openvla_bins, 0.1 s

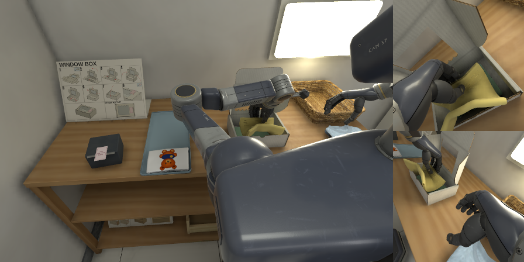R 547 -58 758, -29 82 50, -62 -56 55, 60, tips 15 9 125, 21 84 125, 5 84 126, -13 85 122, -28 87 109. L 281 -42 832, 2 79 61, 4 61 -79, 9, tips 20 -48 121, 22 -72 128, 3 -72 125, -13 -75 122, -28 -70 109. Base. Camera 1400, -2 -76 -65

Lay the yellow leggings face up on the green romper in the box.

128 128 128 128 128 128 160 128 128 128 128 128 128 128 128 128 128 128 128 128 128 128 129 131 136 126 128 128 0 128 128 128 128 128 128 128 125 131 128 127 127 128 128 129 128 128 128
